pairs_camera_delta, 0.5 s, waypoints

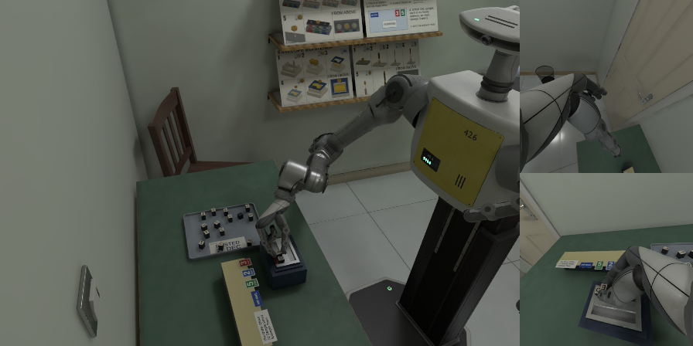R 52 225 1077, 27 96 -10, -96 26 -9, 4, tips 16 36 134, 17 64 135, 7 49 68, -11 47 60. L 292 100 456, -75 51 42, -20 -79 59, 104, tips 9 10 133, 25 -112 135, 6 -113 135, -11 -113 131. Base. Camera 939, 0 -80 -61

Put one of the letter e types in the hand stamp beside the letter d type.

R: position x=+2 y=+5 z=+4 rotation rx=-2.1 ry=-4.1 rz=+5.2 grip=-4 thumb thumb_x=+1 thumb_y=+13 thumb_z=-4 index index_x=+2 index_y=-12 index_z=-4 middle middle_x=+0 middle_y=-1 middle_z=+1 ring ring_x=+0 ring_y=-1 ring_z=+0 | L: position x=+0 y=+0 z=+0 rotation rx=-0.1 ry=+0.0 rz=+0.0 | base forward=+0 left=+1 turn_left=+0.0
